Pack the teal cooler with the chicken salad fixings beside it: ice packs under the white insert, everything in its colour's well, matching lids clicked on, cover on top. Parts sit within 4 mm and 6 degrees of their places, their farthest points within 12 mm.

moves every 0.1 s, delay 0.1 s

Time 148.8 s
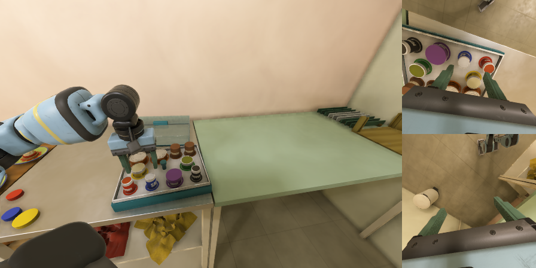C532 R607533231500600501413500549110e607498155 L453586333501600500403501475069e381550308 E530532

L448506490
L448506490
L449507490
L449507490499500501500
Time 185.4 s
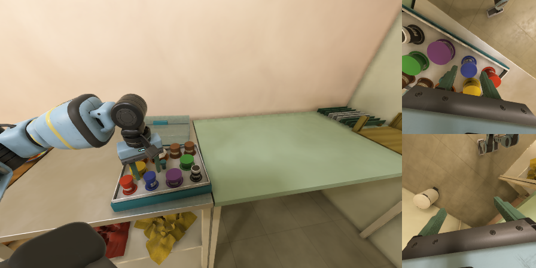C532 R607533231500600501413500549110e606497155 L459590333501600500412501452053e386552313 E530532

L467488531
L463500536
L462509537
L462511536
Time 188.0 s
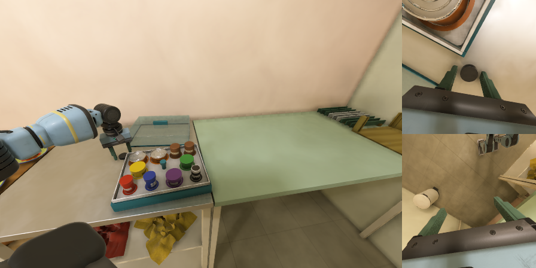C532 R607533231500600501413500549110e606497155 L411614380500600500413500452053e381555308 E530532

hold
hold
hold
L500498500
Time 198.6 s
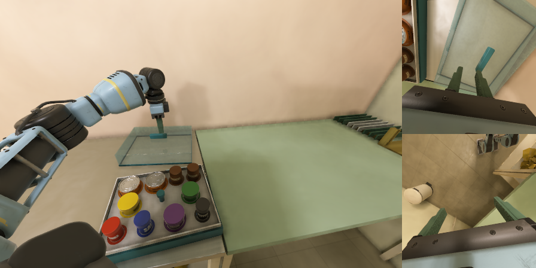C532 R607533231500600501413500549110e607498155 L457583390501600500478500597030e413545328 E530532

L486513516500511500500
L490515512
L495510506
hold
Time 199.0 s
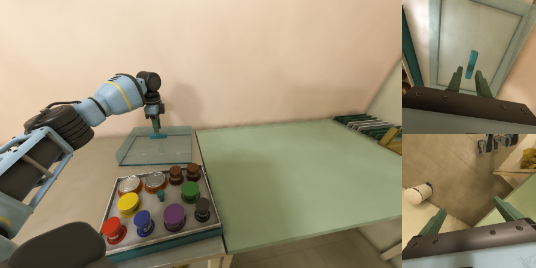C532 R607533231500600501413500549110e607498155 L451589397500600499495501600030e417547329 E530532

L500500500
hold
hold
L500511501500501500500
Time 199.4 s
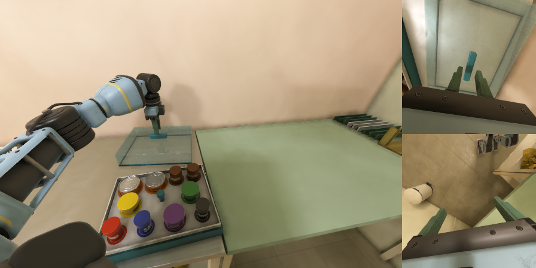C532 R607533231500600501413500549110e607498155 L451589397500600500494500600030e417547329 E530532

L500520501501501500500
L500521500
L500516500
L500509500
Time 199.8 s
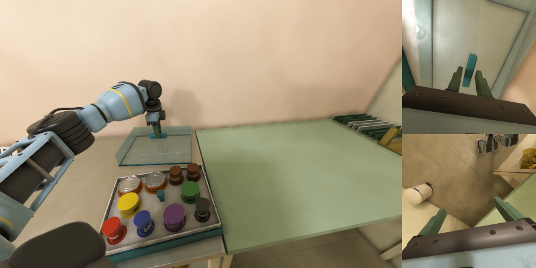C532 R607533231500600501413500549110e607498155 L451596397500600500495500600030e416550328 E530532

hold
L500500500
hold
L500500500500500500480
hold
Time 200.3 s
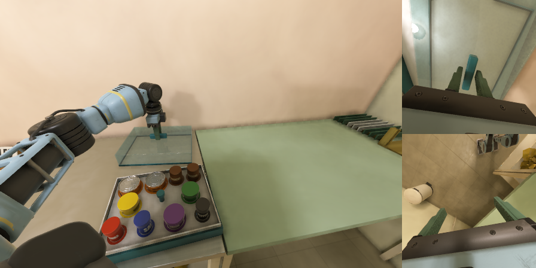C532 R607533231500600501413500549110e607498155 L451598397500600501495499600029e416551328 E530532

hold
hold
L500498500
L500489499
L501476497
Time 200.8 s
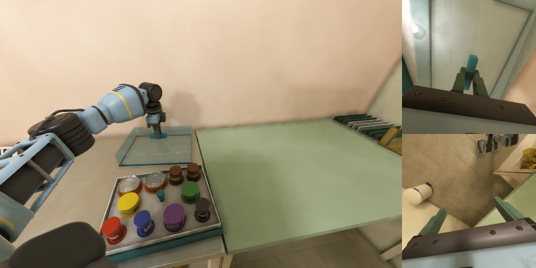C532 R607533231500600501413500549110e607498155 L451598397500600500495500600018e416551328 E530532

L503462490500499500500
L505454481500498500500e490483496
L508458470500497500500e482484493
L510466461500497500500
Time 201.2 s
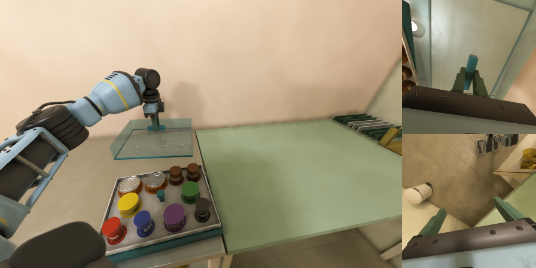C532 R607533231500600501413500549110e607498155 L452582391500600501493499600018e413546328 E530532

L511476455499497500500
L513481452500497499500
L514490450500497500500
L514494448499497500500
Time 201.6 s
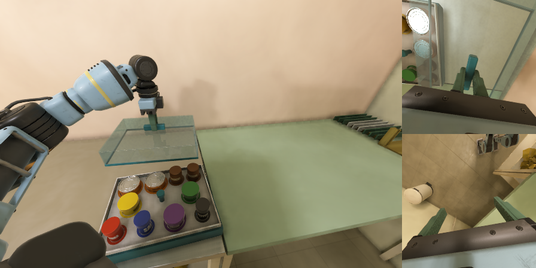C532 R607533231500600501413500549110e607498155 L457572372500600501487499599018e404543324 E530532

L514497448499497500500
L514498447499497499500e489498494
L514499447499497499500e492497495
L514499447499497500500e495498497
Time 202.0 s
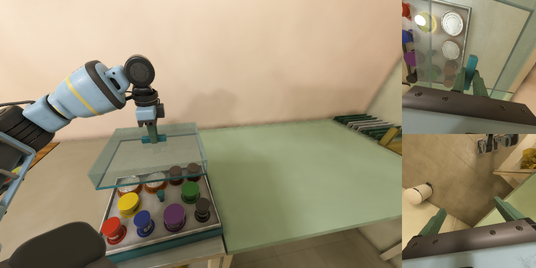C532 R607533231500600501413500549110e607498155 L464571346500600501481499598018e396544320 E530532

L515500448499498500500e499498500
L514501449499498500500e502497501
L512502455
L510503464
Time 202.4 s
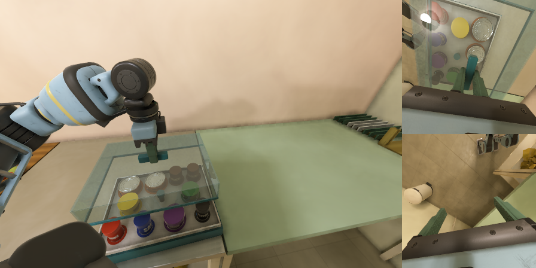C532 R607533231500600501413500549110e607498155 L469572327500600500478500598018e396543320 E530532

L507504478
L504503490
L501501497
L500500499500499500500
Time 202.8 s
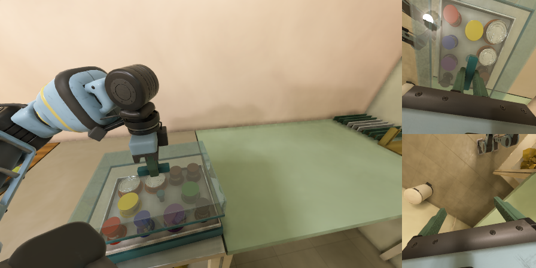C532 R607533231500600501413500549110e607498155 L471573319500600500478500598018e398543321 E530532

hold
hold
hold
L501508500
L501518501
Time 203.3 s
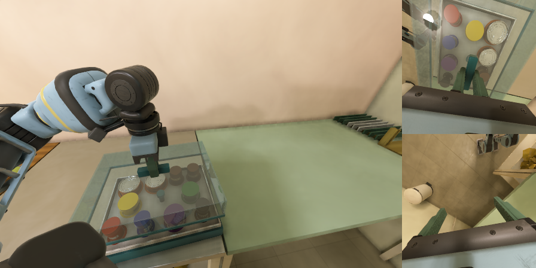C532 R607533231500600501413500549110e607498155 L471574319500600500477500597018e398543321 E530532

L501521501
L500518500
L500514499
L500511499
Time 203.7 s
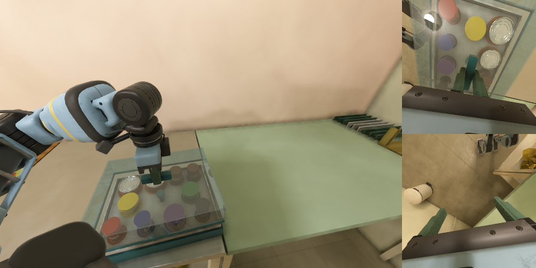C532 R607533231500600501413500549110e607498155 L472583319500600500477500597018e397547320 E530532

L500510500
L500509500
L500505500
hold
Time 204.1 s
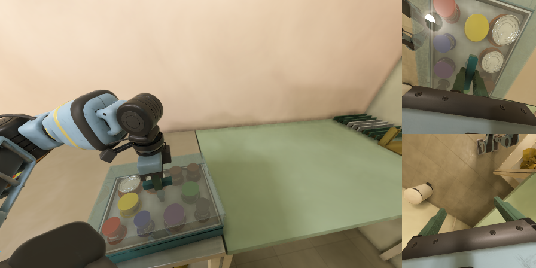C532 R607533231500600501413500549110e607498155 L472587319500600500477500597018e396549320 E530532

L500499500
hold
L500500500500500500540
L500500500500500500540
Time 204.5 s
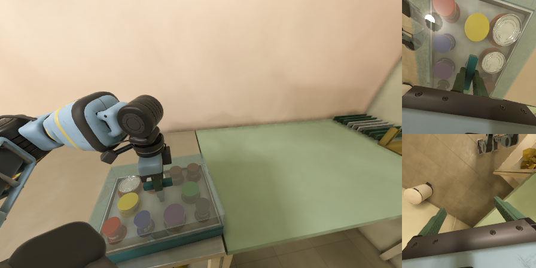C532 R607533231500600501413500549110e607498155 L472588319500600500477500597018e396549320 E530532

L500500500500500500535
hold
hold
hold
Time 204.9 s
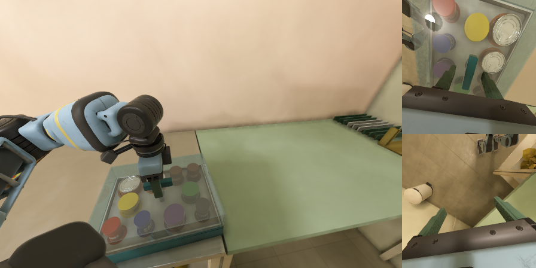C532 R607533231500600501413500549110e607498155 L472588319500600500477500597060e396549320 E530532

L500499500
L500490500
L500480500
L497468500e502486501
L493460501e499484499
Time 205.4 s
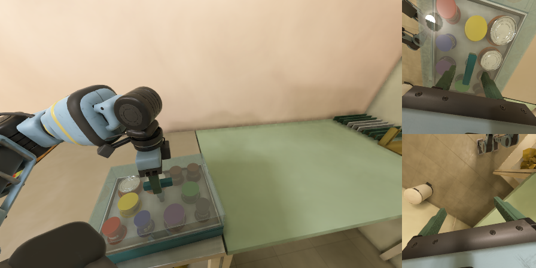C532 R607533231500600501413500549110e607498155 L472582319500600500477500597060e396547320 E530532

L483462504e491487493
L474470506e483491488
L474481505
L480490504
